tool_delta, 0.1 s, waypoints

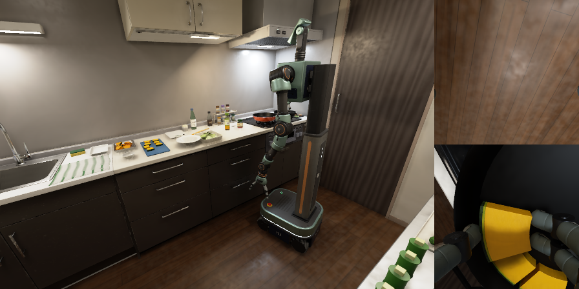R 770 413 1967, 4 98 -20, -16 20 97, 42, tips 0 -31 145, 12 29 147, -12 29 147. L 276 855 1137, -14 99 0, 68 9 -73, 126, tips 0 75 145, 12 -74 147, -12 -74 147. Base. Camera 1359, -2 36 93, 100 6 0

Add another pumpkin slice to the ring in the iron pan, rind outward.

R500503513500500500485t500506499i500496499m500496499 L500500501500500500500 B500500500
